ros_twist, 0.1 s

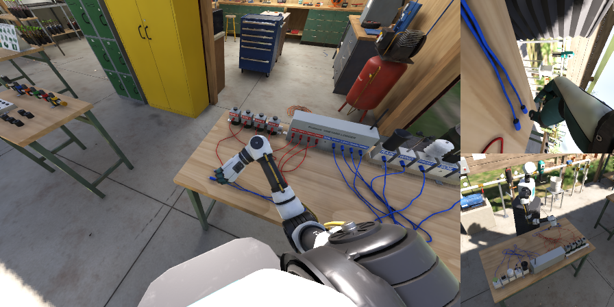R 438 -134 48, 50 52 -69, -72 70 0, 10, tips 15 29 125, 15 64 126, 6 44 74, -10 40 66, -21 39 60. Base. Head -22 48. Camera 70 -34 635, 61 -25 -75, -37 -93 0

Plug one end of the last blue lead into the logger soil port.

twist: {linear: {x: 0.047, y: 0.052, z: -0.060}, angular: {x: 0.00, y: 0.00, z: 0.00}}
gripper: {position: 0.010}
thumb: {thumb_x: 0.000, thumb_y: 0.000, thumb_z: 0.000}
index: {index_x: 0.000, index_y: 0.000, index_z: 0.000}
middle: {middle_x: 0.000, middle_y: 0.000, middle_z: 0.000}
ring: {ring_x: 0.000, ring_y: 0.000, ring_z: 0.000}
little: {little_x: 0.000, little_y: 0.000, little_z: 0.000}
cmd_vel: {linear: {x: 0.000, y: 0.000}, angular: {z: 0.00}}
head: {pan: 0.00, tilt: 0.00}
